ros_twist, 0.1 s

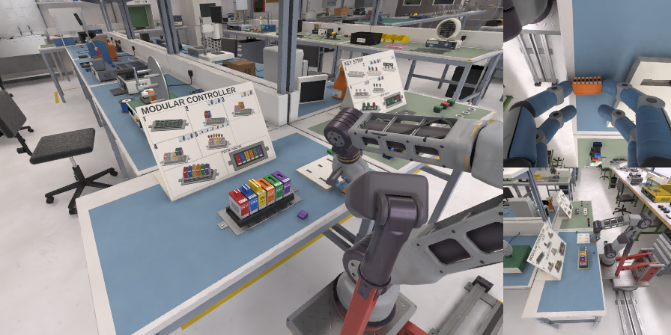R 478 -101 25, 3 -40 -92, 100 8 0, 34, tips 18 -25 147, 18 26 147, -18 22 146, -18 -23 146. Base. Camera 137 493 520, 69 -46 -55, -57 -82 -4

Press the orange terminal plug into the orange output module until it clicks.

twist: {linear: {x: 0.000, y: 0.000, z: 0.000}, angular: {x: 0.00, y: 0.00, z: 0.00}}
gripper: {position: 0.019}
thumb: {thumb_x: 0.000, thumb_y: 0.000, thumb_z: 0.000}
index: {index_x: 0.000, index_y: 0.000, index_z: 0.000}
middle: {middle_x: 0.000, middle_y: 0.000, middle_z: 0.000}
ring: {ring_x: 0.000, ring_y: 0.000, ring_z: 0.000}
cmd_vel: {linear: {x: 0.000, y: 0.000}, angular: {z: 0.00}}
